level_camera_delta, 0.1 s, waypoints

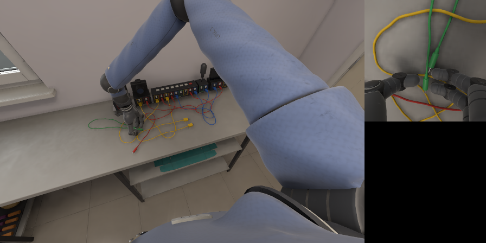R -274 701 542, 10 100 -1, 12 0 99, 20, tips 0 -22 159, 15 21 160, -15 20 160. Base. Head -19 49. Camera 710, 0 76 65, 100 0 0

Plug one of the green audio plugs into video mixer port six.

R501505500500500500499t500500500i500500500m500500500 B500500500 E502500
